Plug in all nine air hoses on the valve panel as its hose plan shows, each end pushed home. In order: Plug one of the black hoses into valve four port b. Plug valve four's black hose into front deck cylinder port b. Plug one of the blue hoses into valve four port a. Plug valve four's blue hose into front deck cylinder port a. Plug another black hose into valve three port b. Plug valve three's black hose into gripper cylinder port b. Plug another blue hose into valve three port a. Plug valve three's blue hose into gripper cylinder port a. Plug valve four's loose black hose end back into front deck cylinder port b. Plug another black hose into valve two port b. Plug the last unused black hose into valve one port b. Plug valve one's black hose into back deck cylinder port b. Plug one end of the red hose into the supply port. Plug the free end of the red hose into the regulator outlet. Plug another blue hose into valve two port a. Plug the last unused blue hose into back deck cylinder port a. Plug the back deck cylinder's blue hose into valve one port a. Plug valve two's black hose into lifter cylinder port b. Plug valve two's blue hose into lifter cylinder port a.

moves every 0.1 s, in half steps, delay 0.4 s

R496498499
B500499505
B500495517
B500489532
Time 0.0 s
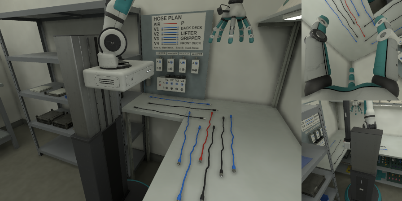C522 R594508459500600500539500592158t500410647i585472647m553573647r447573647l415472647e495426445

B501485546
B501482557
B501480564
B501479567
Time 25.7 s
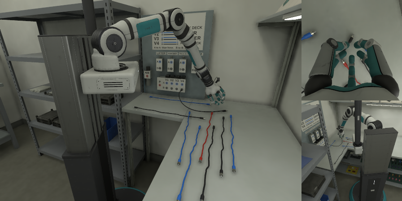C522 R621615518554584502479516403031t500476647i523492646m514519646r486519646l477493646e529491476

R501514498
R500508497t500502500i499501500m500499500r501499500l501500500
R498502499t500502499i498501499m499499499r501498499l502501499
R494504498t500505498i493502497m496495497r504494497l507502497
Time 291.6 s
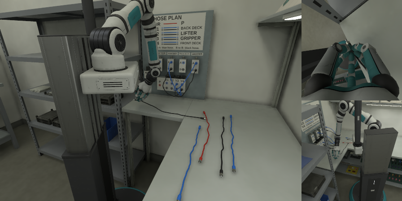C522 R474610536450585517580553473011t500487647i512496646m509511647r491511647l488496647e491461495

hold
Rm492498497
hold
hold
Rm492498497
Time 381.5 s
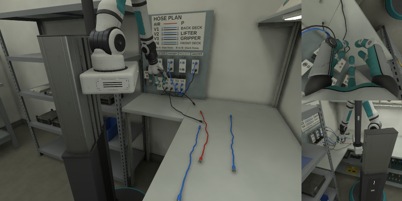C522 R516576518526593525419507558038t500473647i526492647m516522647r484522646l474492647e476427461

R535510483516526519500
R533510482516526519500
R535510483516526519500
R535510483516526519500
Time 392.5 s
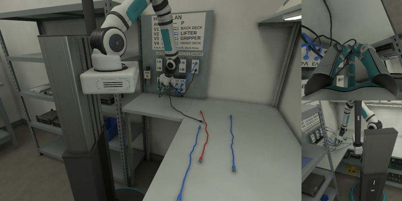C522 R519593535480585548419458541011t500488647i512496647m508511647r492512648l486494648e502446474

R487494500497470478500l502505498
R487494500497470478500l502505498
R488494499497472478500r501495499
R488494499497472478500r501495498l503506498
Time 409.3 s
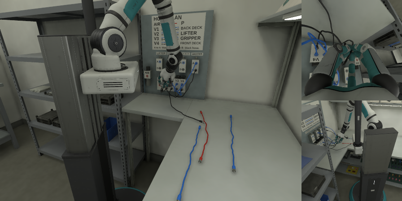C522 R521583531476579557442441557009t500488647i512496647m508511647r493510646l487496647e502442466

R506500495503524527500l504512496
R508500496503524527500
R509500494505524526500
R509500494505524526500
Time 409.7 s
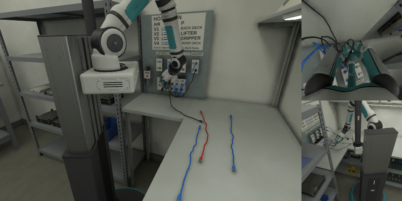C522 R523583531472572563467431564009t500488647i512496647m508511647r493510646l487496647e507445465

R509500494504524528500
R506502495504524528500r500489495l504512495
R506500495504522528500
R509500494504522528500
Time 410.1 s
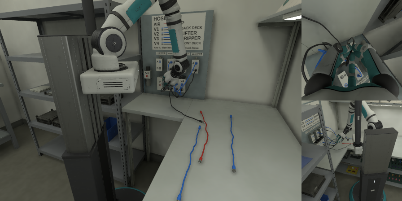C522 R526583530471565570495425566009t500488647i512496647m508511647r493510646l487496647e512448464

R509500494504520528500l505512495
R506500495505518524500r499489496
R505500496504514518500
R502500497502510514500
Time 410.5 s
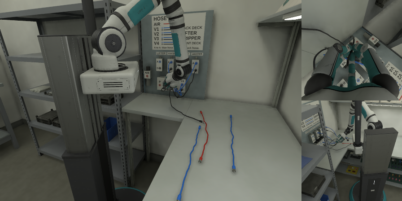C522 R528583530470556577523426563009t500488647i512496647m508511647r493510646l487496647e517452463

R500498497501506508500
R500498497502502504500
hold
Rl506512495
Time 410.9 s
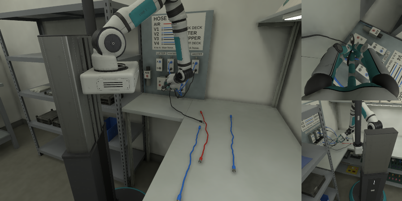C522 R529584530471550581541430558009t500488647i512496647m508511647r493511646l487496647e520456463

R497498498500502500500
Rr499489496l506512494
hold
Rr498488496l507512494
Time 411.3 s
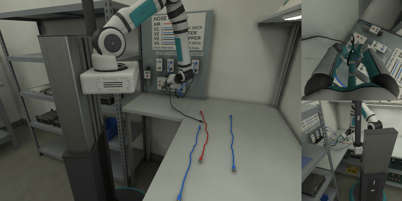C522 R530584530471549582543430557009t500488647i512496647m508511647r493511647l487496647e520456462

hold
R491498498500506503500
R483498500501512508500
R474498501502518511500r498489495l507512493
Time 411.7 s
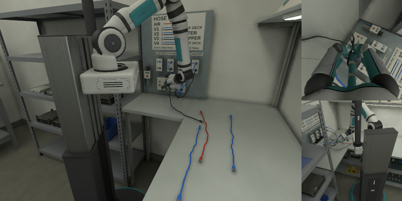C522 R530584530471549582543430557009t500488647i512496647m508511647r493510647l487496647e520456463

R468500503500524513500l508512493
R459500505498530513500
R454500505498532513500
R450500507496532512500r497489496
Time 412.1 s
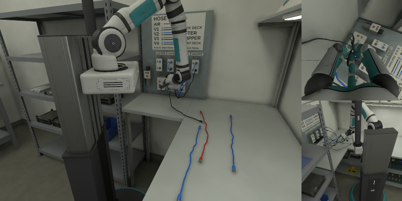C522 R527584530476547585552432553009t500488647i512496647m508511647r493510647l487496647e519456464

R444500511494534508500l508512493
R440500517493532502500
R438500523494530498500
R440498527495528494500
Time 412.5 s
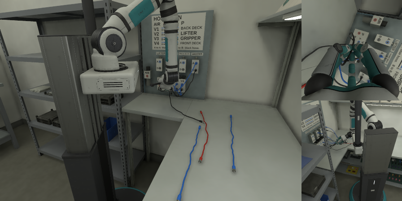C522 R518585532491548587569440540009t500488647i512496647m508511647r493510646l487496647e513453470

R454498521496520492500r496490497
R478498506
R497498498l509512493
hold
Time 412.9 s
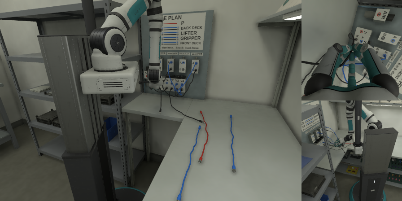C522 R505585537512552584576441526009t500488647i512496647m508511647r493510646l487496647e497450483

hold
hold
hold
hold
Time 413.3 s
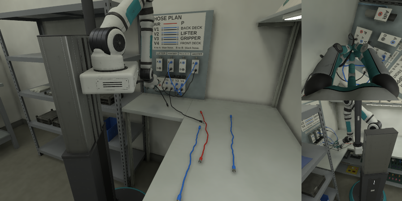C522 R502585538516553583576440523009t500488647i512496647m508511647r493510646l487496647e492450485

Rr495490498
hold
hold
Rl510512492
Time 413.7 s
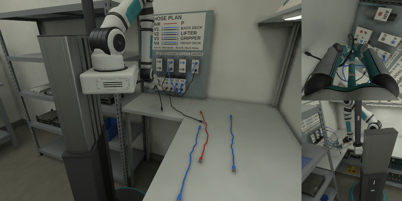C522 R502585538516553583576440523009t500488647i512496647m508511647r493510646l487496647e492450485

hold
Rl511512492
hold
Rr495491497l511512491
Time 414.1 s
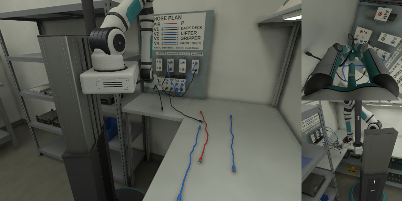C522 R502585538516553584576440523009t500488647i512496647m508511647r493510647l487496647e492450485

hold
hold
hold
Rl511512492
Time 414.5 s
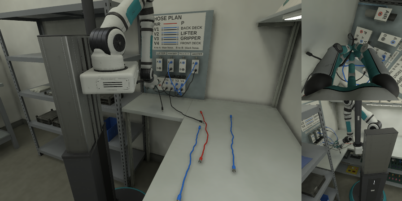C522 R502585538516553584576440523009t500488647i512496647m508511647r493510647l487496647e492450485

Rl511512492
Rl512512491
hold
Rr494492498
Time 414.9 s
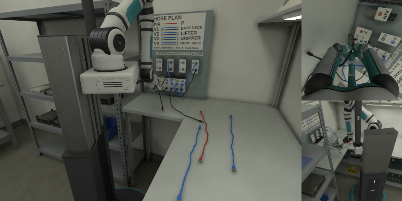C522 R502585538516553584576440523009t500488647i512496647m508511647r493510646l487496647e492450485

hold
hold
hold
hold
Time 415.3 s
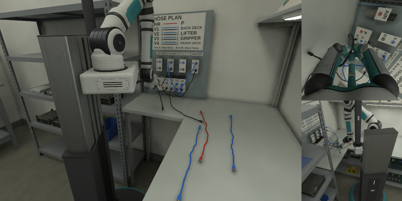C522 R502585538516553584576440523009t500488647i512496647m508511647r493510646l487496647e492450485

hold
R510498493502498501500l513511491
R524496488503494502500r494491499
R540496483505488504500
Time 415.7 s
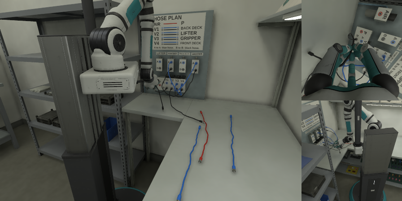C522 R502585538516553584576440523009t500488647i512496647m508511647r493510646l487496647e492450485

R550496477505484504500r493491499
R557496473504482501500l513512490
R560498473507478498500l513512490
R561500475506472495500
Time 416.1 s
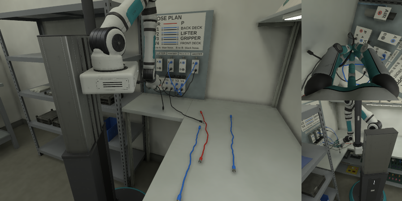C522 R507584536511551585576440526009t500488647i512496647m508511647r493510647l487496647e499451481

R561504475504470491500r493492498
R555510476501468488500
R547516480500468487500
R538514486500472487500l514512490
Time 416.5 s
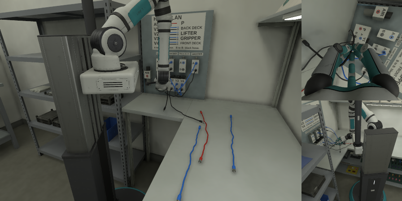C522 R519584532499548588571439534009t500488647i512496647m508511647r493510647l487496647e510452472

R527512490500478490500
R518508493500484493500r492492499
R509504494499490494500
R504500495
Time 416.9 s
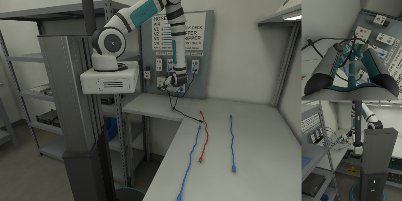C522 R531588527481548586554432550009t500488647i512496647m508511647r493510646l487496647e522459462

R500500497r492492498l514511489
R498498499500498500500
R498498499
hold
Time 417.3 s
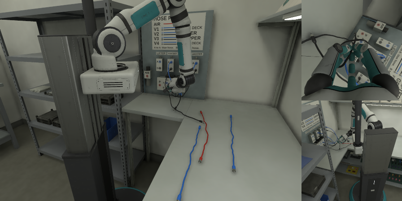C522 R534589526476549584546430554009t500488647i512496647m508511647r493511647l487496647e524461461

hold
R497492498500506500500r491491499
R495484496500512500500
R492476497500516500500l513510490
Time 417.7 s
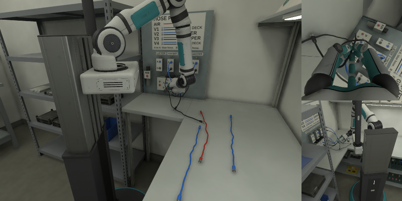C522 R534589526475549583546430555009t500488647i512496647m508511647r493511646l488497646e525461461

R492472497500520500500
R494472498500520500500
R494476498500518500500
R497482498501512498500r490492500
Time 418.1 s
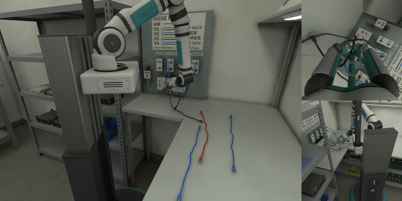C522 R534587526481549585550430551009t500488647i512496647m508511647r493510646l488496646e522457461

R497488498501508498500
R497492498
Rl514511490
hold
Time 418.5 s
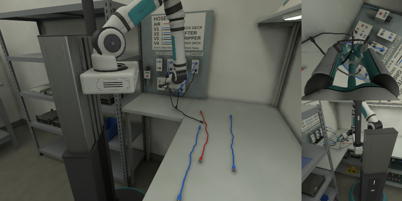C522 R534582526492549587556430545009t500488647i512496647m508511647r493510646l487496647e519453461

hold
Rl515511489
hold
Rr491493499
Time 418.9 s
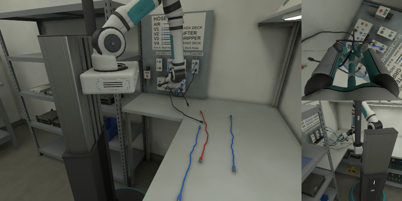C522 R534581526494549587557430543009t500488647i512496647m508511647r492510647l487496647e517451460

hold
hold
Rr491493499
Rl516512489
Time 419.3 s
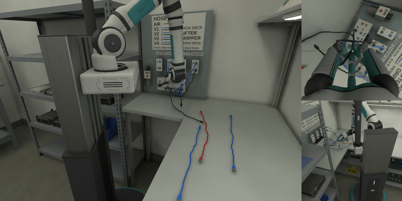C522 R534581526494549587557430543009t500488647i512496647m508511647r492510647l487496647e517451460

hold
hold
hold
Rl516511488
